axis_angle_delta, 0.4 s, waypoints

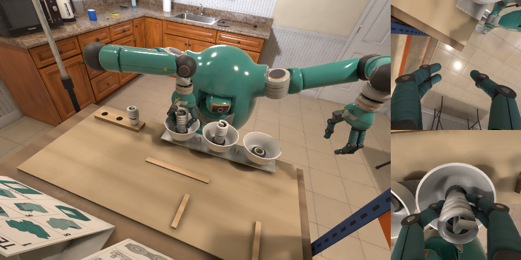R 316 -100 986, 0 0 -100, -9 -100 0, 33, tips 0 -26 145, 12 24 146, -12 25 146. L 315 435 1064, -1 0 -100, -94 -34 1, 55, tips 0 36 146, 12 -36 147, -12 -36 146. Base. Camera 878 64 1462, -74 -14 -65, -26 96 9

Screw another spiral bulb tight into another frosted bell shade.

right rotation: 0.00 0.00 -1.00 42.5; gripper: 1.9; thumb: 0.0 1.6 -0.5; index: 0.0 -1.3 -0.3; middle: 0.0 -1.3 -0.3
left position: 0.0 0.0 0.0; gripper: 5.5; thumb: 0.0 0.0 0.0; index: 0.0 0.0 0.0; middle: 0.0 0.0 0.0
base: 0.0 0.0 0.0
